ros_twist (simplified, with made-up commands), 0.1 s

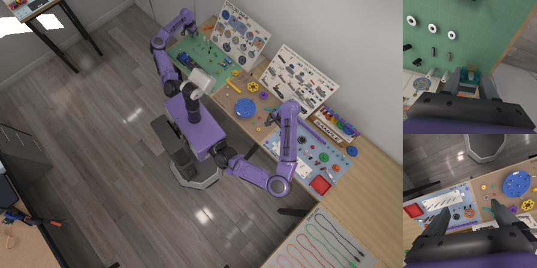R 391 -259 289, 0 0 -100, 0 100 0, 94. L 474 688 70, 19 5 -98, -27 96 0, 42. Base. Camera -127 -380 1374, 15 28 -95, 82 -57 -4

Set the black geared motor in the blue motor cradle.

right_twist: {linear: {x: 0.000, y: 0.000, z: 0.000}, angular: {x: 0.00, y: 0.00, z: 0.00}}
right_gripper: {position: 0.094}
left_twist: {linear: {x: -0.156, y: -0.100, z: 0.136}, angular: {x: 0.03, y: -0.06, z: -0.17}}
left_gripper: {position: 0.032}
cmd_vel: {linear: {x: 0.000, y: 0.000}, angular: {z: 0.00}}
